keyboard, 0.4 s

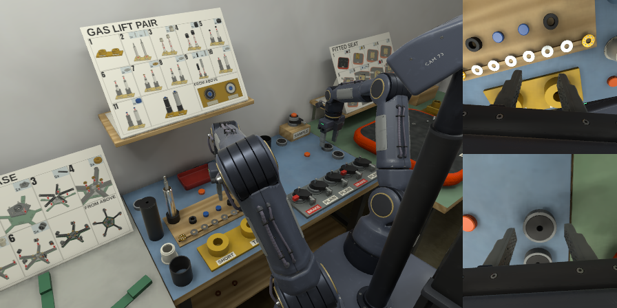R 399 709 1109, 0 100 0, 84 0 54, 65. L -33 635 702, 1 100 -1, 98 0 21, 48. Base. Camera 1507, -2 56 83, 100 4 0

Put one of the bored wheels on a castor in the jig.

L> a6 s3 e1
